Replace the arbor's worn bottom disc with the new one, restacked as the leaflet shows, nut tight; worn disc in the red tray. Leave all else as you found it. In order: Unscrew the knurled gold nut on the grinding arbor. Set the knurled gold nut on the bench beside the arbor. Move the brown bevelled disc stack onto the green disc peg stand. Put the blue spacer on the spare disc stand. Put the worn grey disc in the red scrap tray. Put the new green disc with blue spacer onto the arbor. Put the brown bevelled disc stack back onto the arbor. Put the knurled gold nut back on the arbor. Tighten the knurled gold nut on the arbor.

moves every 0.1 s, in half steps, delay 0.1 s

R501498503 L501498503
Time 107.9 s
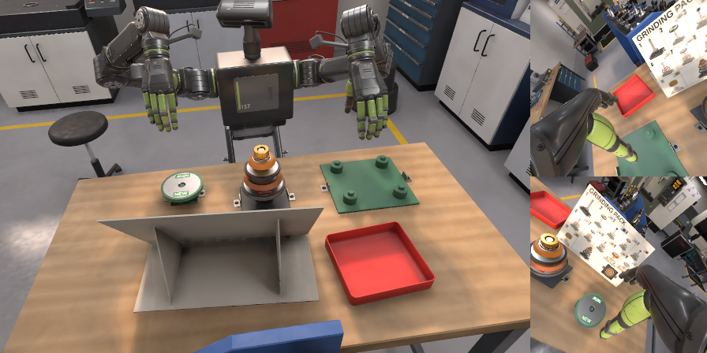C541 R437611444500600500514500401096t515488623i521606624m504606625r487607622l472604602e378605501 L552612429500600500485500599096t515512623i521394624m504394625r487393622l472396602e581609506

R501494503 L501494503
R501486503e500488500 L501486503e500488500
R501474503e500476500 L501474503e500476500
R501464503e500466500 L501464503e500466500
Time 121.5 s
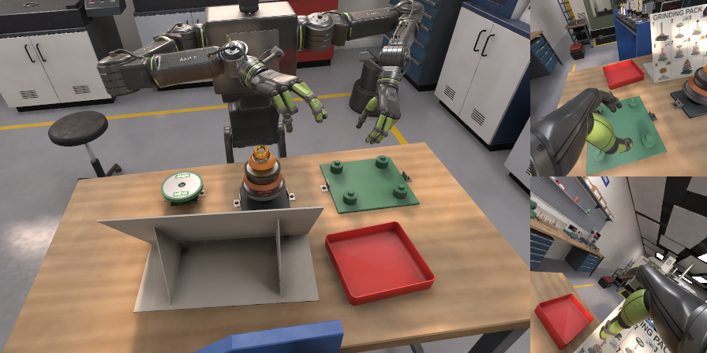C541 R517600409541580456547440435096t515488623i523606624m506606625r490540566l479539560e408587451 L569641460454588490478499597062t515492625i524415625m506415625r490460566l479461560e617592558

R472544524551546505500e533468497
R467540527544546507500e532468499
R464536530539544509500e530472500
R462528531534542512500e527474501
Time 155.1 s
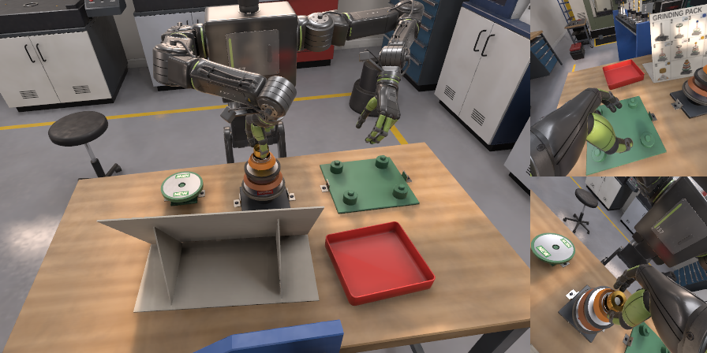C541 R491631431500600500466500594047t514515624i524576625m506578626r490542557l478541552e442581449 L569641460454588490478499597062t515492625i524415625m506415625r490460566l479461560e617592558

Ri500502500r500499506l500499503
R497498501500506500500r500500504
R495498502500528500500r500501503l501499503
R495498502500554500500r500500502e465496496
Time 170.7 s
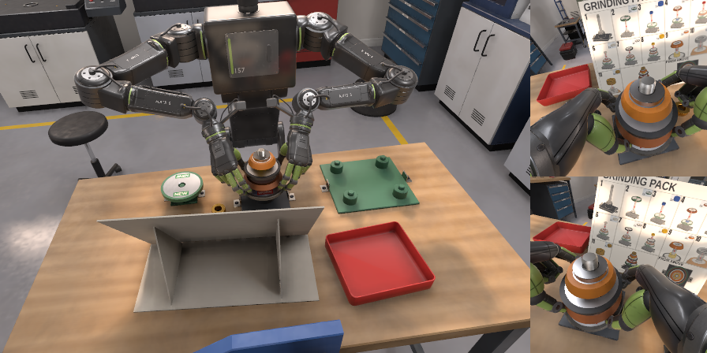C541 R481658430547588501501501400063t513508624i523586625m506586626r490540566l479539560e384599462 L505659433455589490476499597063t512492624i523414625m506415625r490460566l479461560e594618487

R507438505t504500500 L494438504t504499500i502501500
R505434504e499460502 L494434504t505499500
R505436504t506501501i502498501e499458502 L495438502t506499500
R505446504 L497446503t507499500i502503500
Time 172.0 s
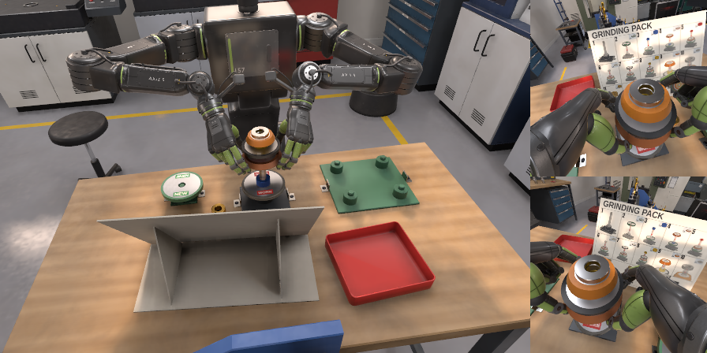C541 R482640430547588501501501400064t511508624i523588626m506585626r490540565l479539559e383588463 L505640433454588490477499597065t512493624i523413626m506415625r490460566l479461559e594609484

hold
R505486504 L497488503
R505470504 L497472503e498482495
R507452505 L499452504e500470494
R510436508 L504436508e501466496
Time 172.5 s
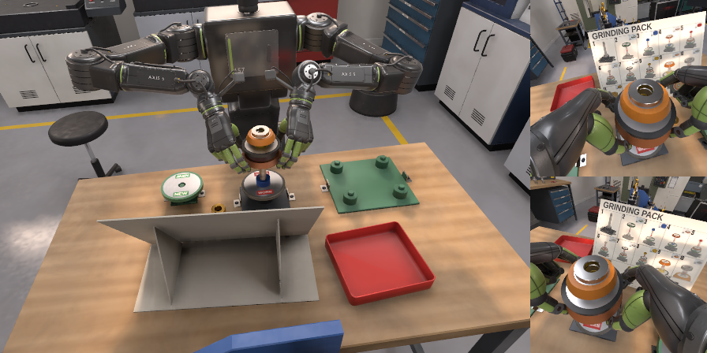C541 R482638430547588501501501400064t511508624i523588626m506585626r490540565l479539559e383587463 L505638433454588490477499597065t512493624i523412626m506415625r490460565l479461559e594608484

R524436515 L516438514e513468506
R546452525 L540452525e534476531
R565474538e562474467 L559474537e551486556
R577482541e577474461 L568484541
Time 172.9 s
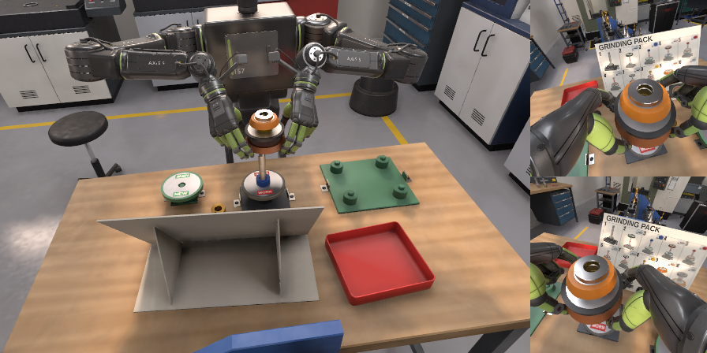C541 R486628432547588501501501400064t511507624i523588626m506585626r490540565l479539559e387581462 L509628435454588490477499597065t512493624i523412626m506415625r490460565l479461559e598602486

R579492542e581480462 L570494541
R575502541 L568502541
R573504540 L567506540
R568512541 L562514541
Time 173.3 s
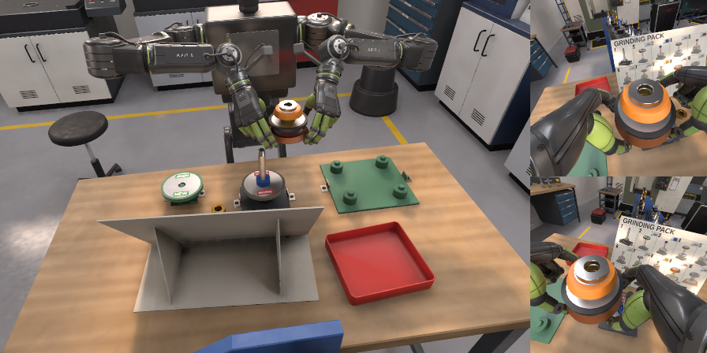C541 R502627440547588501501501400064t512507624i523588626m506585626r490540565l479539559e403577454 L525627443454588490477499597065t512493624i523412626m506415625r490460565l479461559e610600503

R567522540e588504480 L560524540
R563532537 L557532537
R560538534 L554538534
R557544532 L548544532
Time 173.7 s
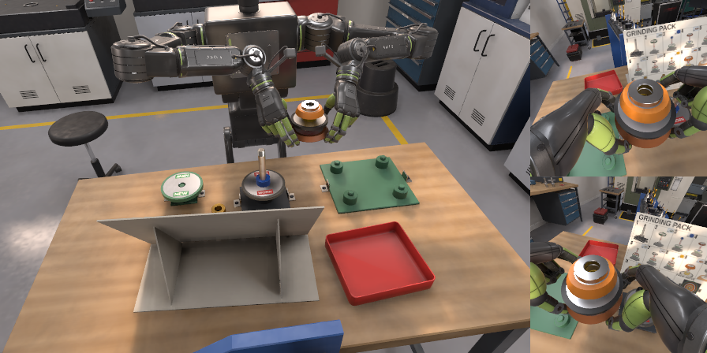C541 R516633448547588501501501400064t512507624i523588626m506585626r490540565l479539559e421579449 L539633451454588490477499597065t512493624i523412626m506415625r490460565l479461559e617600524

R553550531 L545550530
R549552530 L541554529
R547554529e571536503 L541556529
R548554527e569534507 L541556529
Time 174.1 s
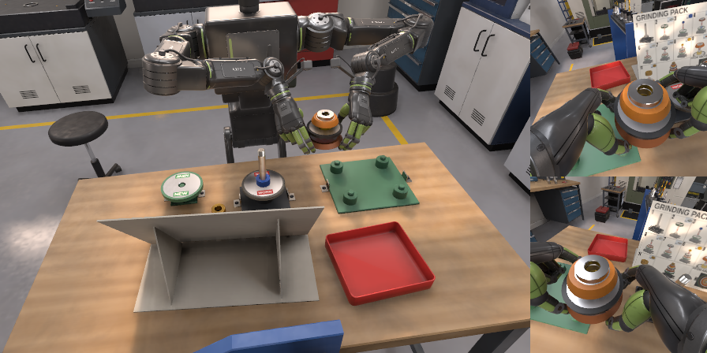C541 R527644454547588501501501400066t512507624i523590625m506585626r490540565l479539559e436587448 L550645457454588490477499597065t512494624i523412626m506415625r490460565l479461559e619598541

R546554527e561550506 L539554528
R540550525e547572510 L534550524
R533548520e532584511 L525548519e497492520
R523546514e518578510 L514544513
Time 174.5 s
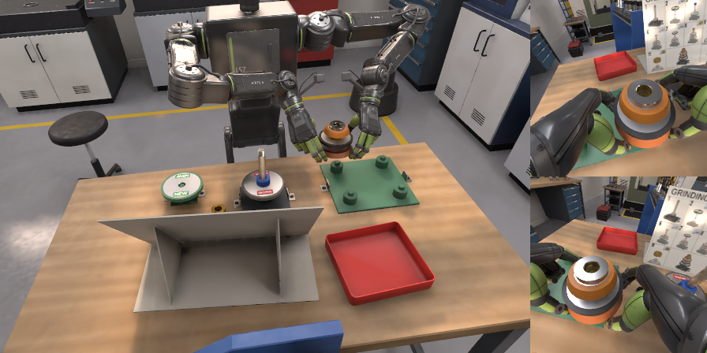C541 R537656459547588501501501400066t512506624i523589625m506585626r490540565l479539559e448597449 L560657462454588490477499597065t512494624i523412626m506415625r490460565l479461559e618593551

R513540511e509572511 L505538510
R508530507e502562513 L500530506
R502524505e498552512 L496524505499500502500
hold
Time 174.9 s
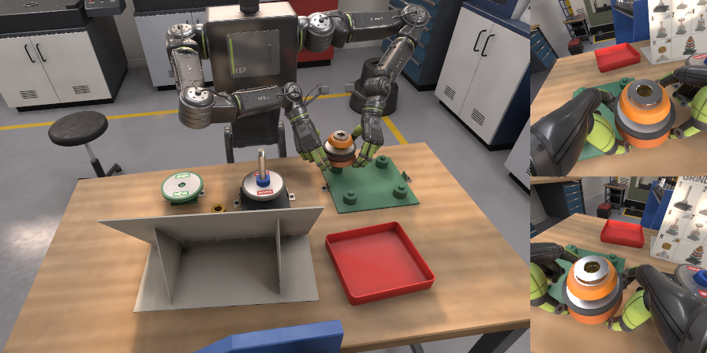C541 R540666461547588501501501400066t512506624i523590625m506585626r490540565l479539559e450613451 L563667464454588490477499597066t512494624i523412626m506415625r490460565l479461559e618595551

R501498503 L493500502
hold
R501494503
hold
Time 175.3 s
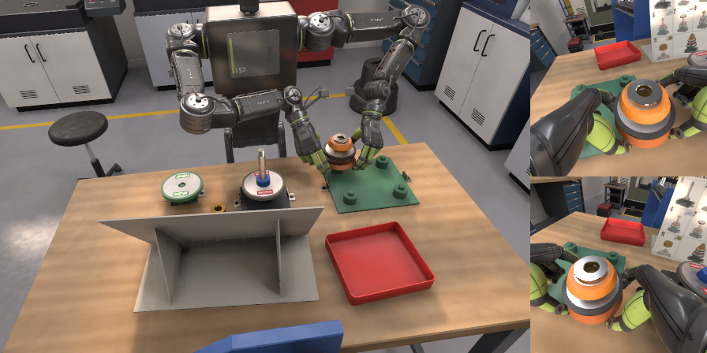C541 R540668461547588501501501400066t512506624i523590625m506585626r490540565l479539559e449616452 L563669464454588490477499597066t512494624i523412626m506415625r490460565l479461559e618595550

hold
R500498500e499508502 L492496499
R498504499e496520505 L490502499
R498508499e495524507 L490506499
R499508502e497526508 L491508501
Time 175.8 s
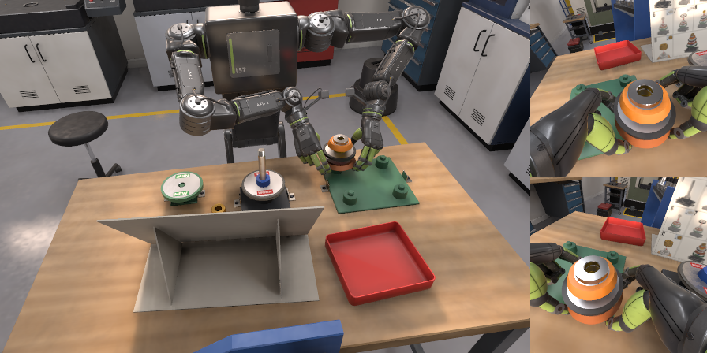C541 R540669461547588501501501400066t512506624i523590625m506585626r490540565l479539559e449618453 L563670464454588490477499597066t512494624i523412626m506415625r490460565l479461559e618596550

R499508502e497524508 L490510503
R501510504e499524508 L492510504
Re500514506 L493504502
R501498503
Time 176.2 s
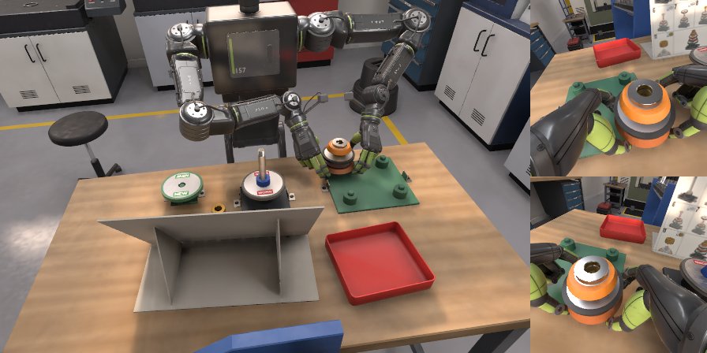C541 R540672460547588501501501400066t512506624i523590625m506585626r490540565l479539559e447624454 L563673463454588490477499597065t512494624i523412626m506415625r490460565l479461559e618597548

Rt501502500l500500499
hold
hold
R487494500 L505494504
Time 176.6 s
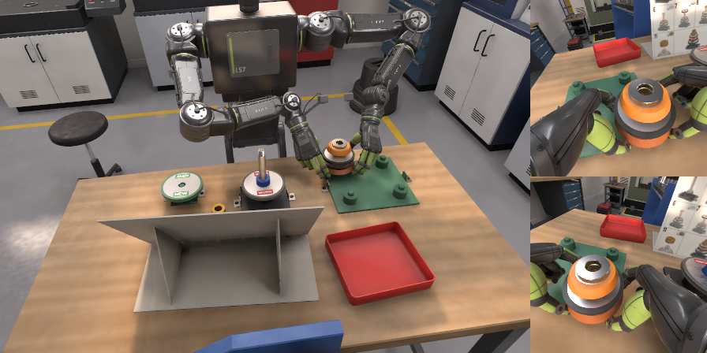C541 R540673460547588501501501400066t512506624i523590625m506585626r490540565l478539558e447624455 L563673463454588490477499597065t513494624i523412626m506415625r490460565l479461559e618597548

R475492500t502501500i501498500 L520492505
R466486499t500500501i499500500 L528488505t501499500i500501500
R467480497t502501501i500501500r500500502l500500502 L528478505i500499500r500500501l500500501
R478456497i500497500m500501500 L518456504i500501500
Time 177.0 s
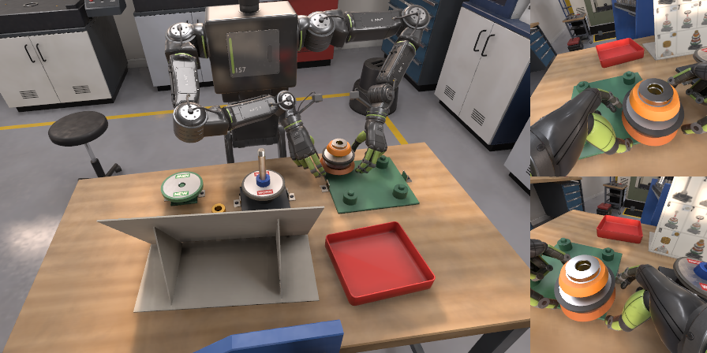C541 R535671460548588501501501400065t513507624i523589625m506585626r490540565l478539558e443624454 L567672464453588490477499597063t515492624i524414626m506415625r490460565l479461559e618595550

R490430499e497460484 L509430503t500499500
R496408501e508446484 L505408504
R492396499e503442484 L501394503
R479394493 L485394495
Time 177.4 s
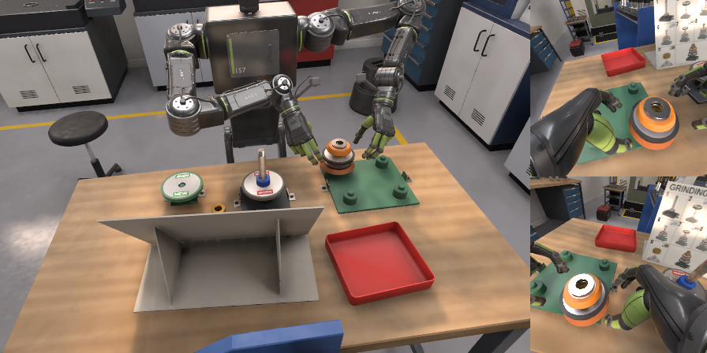C541 R533655459548588501501500400062t515508625i524585625m506586626r490540566l478539560e441617451 L570656464454588490477499597062t515492624i524415626m506415625r490460566l479461559e616589558

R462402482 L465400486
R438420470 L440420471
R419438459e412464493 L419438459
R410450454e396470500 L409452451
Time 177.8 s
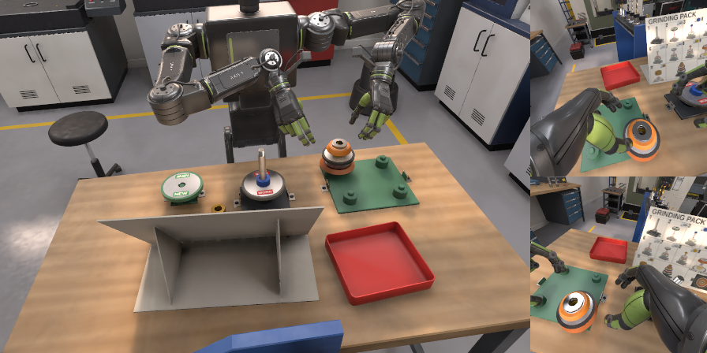C541 R524636455547588501501500400062t515508625i524585625m506586626r490540566l478539560e434606448 L561637460453588490477499597062t515492624i524415626m506415625r490460566l479461560e617589556

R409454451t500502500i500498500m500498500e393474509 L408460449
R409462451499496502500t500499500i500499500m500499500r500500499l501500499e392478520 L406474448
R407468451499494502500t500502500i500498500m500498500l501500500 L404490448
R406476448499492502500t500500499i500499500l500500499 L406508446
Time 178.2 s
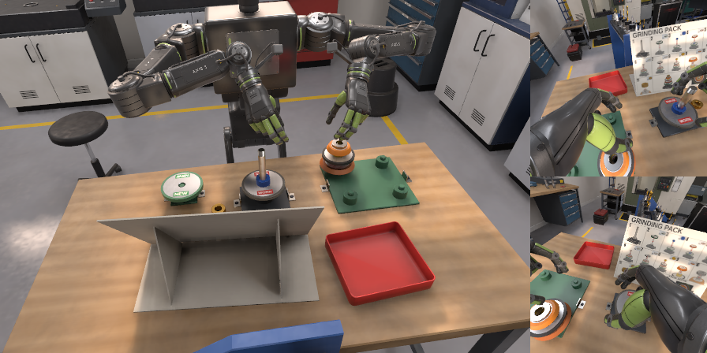C541 R504627444547588502503500400061t515509625i524584625m506585626r490540566l479539559e410601450 L541630448453588490477499597062t515492624i524415626m506415625r490460566l479461560e618601529

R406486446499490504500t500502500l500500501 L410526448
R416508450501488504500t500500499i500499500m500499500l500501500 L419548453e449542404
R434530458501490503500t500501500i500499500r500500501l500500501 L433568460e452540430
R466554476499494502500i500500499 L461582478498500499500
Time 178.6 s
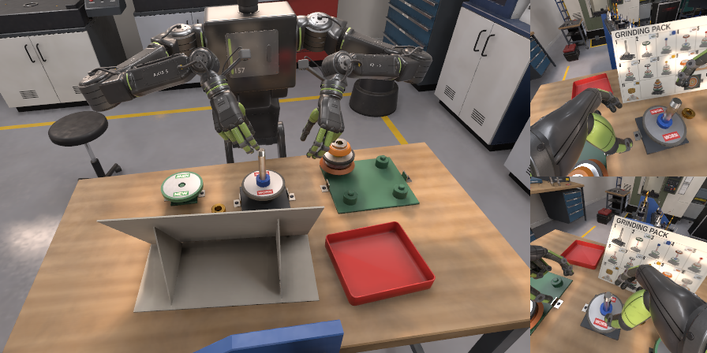C541 R485627433544590505510501401058t515510624i524583625m506583626r490540566l479539560e388601460 L523638437453588490477499597062t515492624i524415626m506415625r490460566l479461560e608611503

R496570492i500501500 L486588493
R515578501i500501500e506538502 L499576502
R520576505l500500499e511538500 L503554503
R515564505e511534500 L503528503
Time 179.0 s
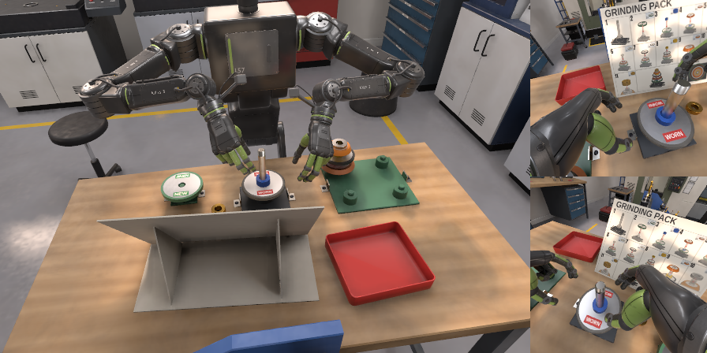C541 R484642430543590506512500401058t515511624i524584625m506583626r490540566l478539560e384608463 L520655435454588490477499597062t515492624i524415626m506415625r490460566l479461560e604620500

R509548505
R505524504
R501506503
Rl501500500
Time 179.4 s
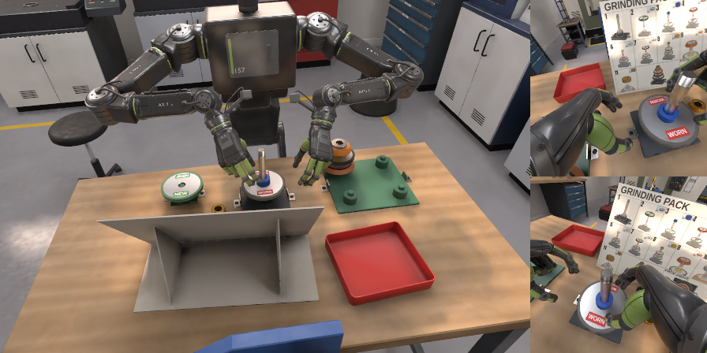C541 R486651431544590506512500401058t515511624i524584625m506583626r490540566l478539559e386614464 L520657435454588490477499597062t515492624i524415626m506415625r490460566l479461560e604622501

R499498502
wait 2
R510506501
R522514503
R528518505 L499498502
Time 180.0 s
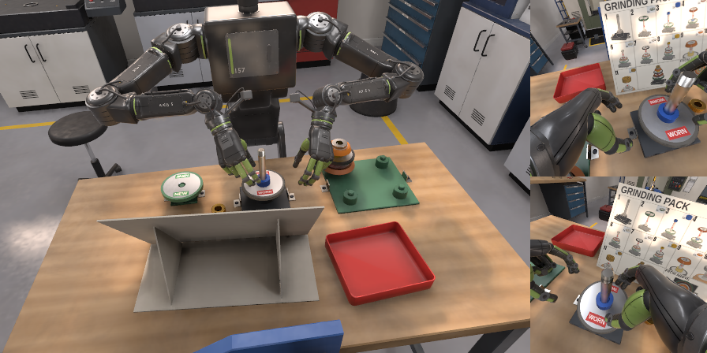C541 R487652431544590506512500401058t515511624i524584625m506583626r490540566l479539559e387614463 L520657435454588490477499597062t515492624i524415626m506415625r490460566l479461560e604621501

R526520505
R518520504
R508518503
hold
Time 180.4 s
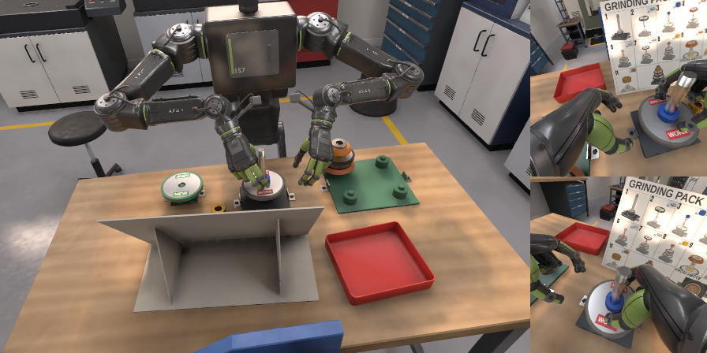C541 R492656431543590506512500401058t515511624i524584625m506583626r490540566l479539559e391618461 L520657435454588490477499597062t515492624i524415626m506415625r490460566l479461560e604621501

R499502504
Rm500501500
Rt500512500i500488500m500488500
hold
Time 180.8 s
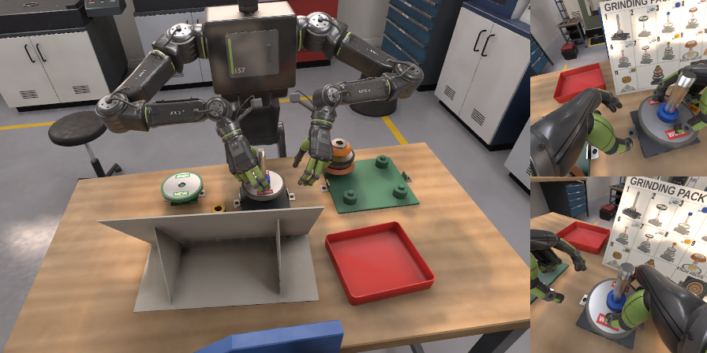C541 R493658431544590505512500401058t515511624i524584625m506583626r490540566l479539559e392619461 L520657435454588490477499597062t515492624i524415626m506415625r490460566l479461560e604621501

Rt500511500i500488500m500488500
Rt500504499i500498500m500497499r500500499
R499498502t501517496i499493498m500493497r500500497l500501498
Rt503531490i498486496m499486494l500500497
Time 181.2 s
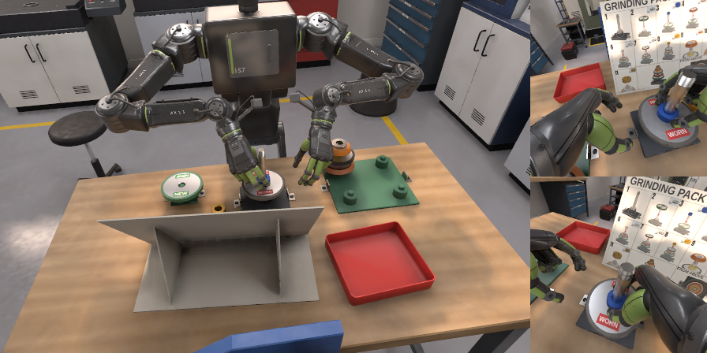C541 R493658431543590505512500401036t515521625i524571625m506572626r490540566l479539559e392619461 L520657435454588490477499597062t515492624i524415626m506415625r490460566l479461560e604621501

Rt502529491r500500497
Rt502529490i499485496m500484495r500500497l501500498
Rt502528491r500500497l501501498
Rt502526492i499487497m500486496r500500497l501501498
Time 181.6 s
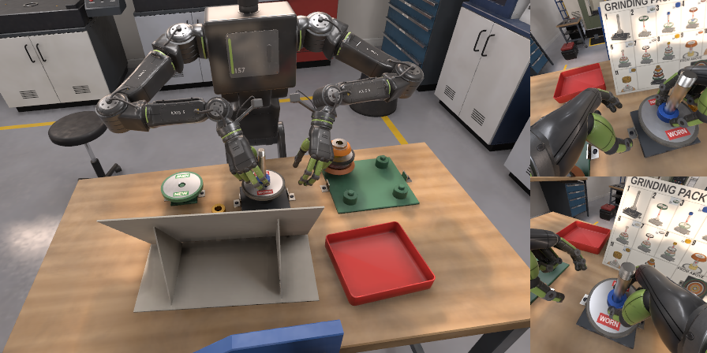C541 R493658431543590506512500401032t516524624i523570625m506571624r490540563l479539556e392619461 L520657435454588490477499597062t515492624i524415626m506415625r490460566l479461560e604621501

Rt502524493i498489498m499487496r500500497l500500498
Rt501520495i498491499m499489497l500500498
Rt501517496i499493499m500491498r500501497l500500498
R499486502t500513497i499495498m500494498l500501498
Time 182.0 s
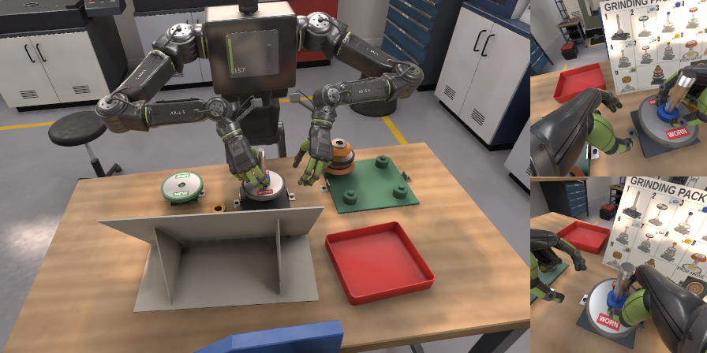C541 R493658431543590506512500401032t516523624i524570625m506571625r490540559l479540554e392619461 L520657435454588490477499597062t515492624i524415626m506415625r490460566l479461560e604621501

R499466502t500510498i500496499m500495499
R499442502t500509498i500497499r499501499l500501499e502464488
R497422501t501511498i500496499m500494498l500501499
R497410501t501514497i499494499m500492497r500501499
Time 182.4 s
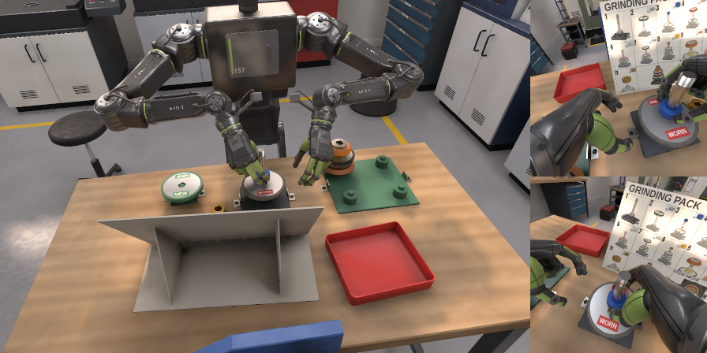C541 R493651431544590506512500401033t515523624i524570625m506571626r490541557l479541552e392615460 L520657435454588490477499597062t515492624i524415626m506415625r490460566l479461560e604621501

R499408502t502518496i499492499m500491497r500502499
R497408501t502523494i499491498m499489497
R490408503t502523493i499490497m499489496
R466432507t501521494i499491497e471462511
